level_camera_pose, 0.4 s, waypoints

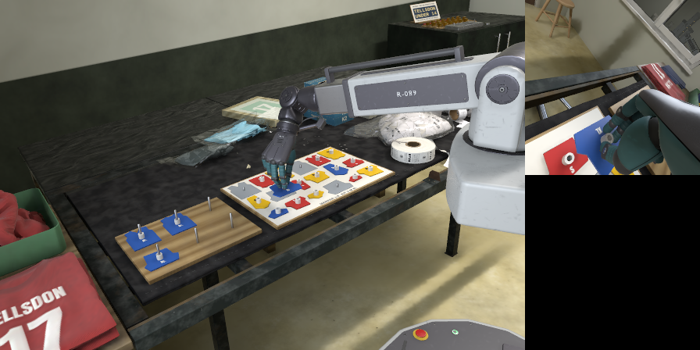R 14 572 1109, -1 100 0, -51 -1 -86, 8, tips 15 36 121, 23 61 122, 6 57 123, -8 30 70, -17 31 62. Base. Camera 662, -4 44 90, 100 8 0
R504643527499600500449499414008t500500500i500500500m500500500r500500500l500500500 B500500500

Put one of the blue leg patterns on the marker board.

R529647543500600500450500413000t499505498m500496498r500500495l501500498
